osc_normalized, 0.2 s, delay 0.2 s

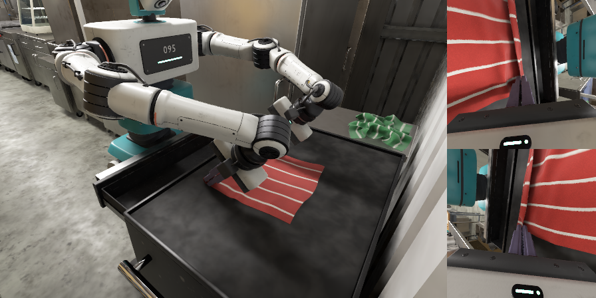R 449 -164 981, -65 11 -75, 76 0 -66, 3. L 449 56 980, -66 -10 -75, -75 0 66, 3. Base. Camera 780 -538 1382, -52 67 -53, 79 61 0

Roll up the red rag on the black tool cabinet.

[0.031, 0.002, 0.021, 0.000, -0.086, 0.001, 0.68, 0.030, -0.002, 0.017, 0.000, -0.073, -0.003, 0.68, 0.000, 0.000, 0.000]
